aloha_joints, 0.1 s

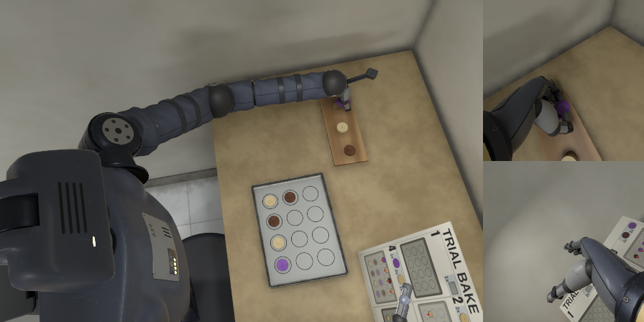R joints 6 38 -12 131 -27 -42 149, 556 -246 370, 81 56 17, 55 -83 11, 96, tips 15 -12 123, 21 106 124, 4 106 125, -13 107 122, -28 104 102. L joints 48 29 -39 55 22 -74 98, 690 370 16, 23 -28 -93, -24 -94 23, 17, tips 17 -23 106, 18 -66 108, 6 -43 74, -10 -40 66, -21 -39 59. Torso joints 767. Camera 320 -185 1091, -1 40 -92, 95 -27 -12
[0.836, 0.501, -0.689, 0.968, 0.376, -1.284, 1.709, 0.17, 0.017, -0.023, 0.106, 0.018, -0.066, 0.108, 0.006, -0.043, 0.074, -0.010, -0.040, 0.066, -0.021, -0.039, 0.059, 0.103, 0.665, -0.207, 2.290, -0.479, -0.724, 2.602, 1.00, 0.015, -0.012, 0.123, 0.021, 0.106, 0.124, 0.004, 0.106, 0.125, -0.013, 0.107, 0.122, -0.028, 0.104, 0.102, 0.767]

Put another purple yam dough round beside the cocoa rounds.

[0.836, 0.500, -0.689, 0.967, 0.376, -1.285, 1.709, 0.15, 0.017, -0.024, 0.105, 0.018, -0.065, 0.107, 0.006, -0.043, 0.073, -0.010, -0.041, 0.066, -0.021, -0.039, 0.059, 0.103, 0.665, -0.207, 2.289, -0.479, -0.724, 2.602, 1.00, 0.015, -0.012, 0.123, 0.021, 0.106, 0.124, 0.004, 0.106, 0.125, -0.013, 0.107, 0.122, -0.028, 0.104, 0.102, 0.767]
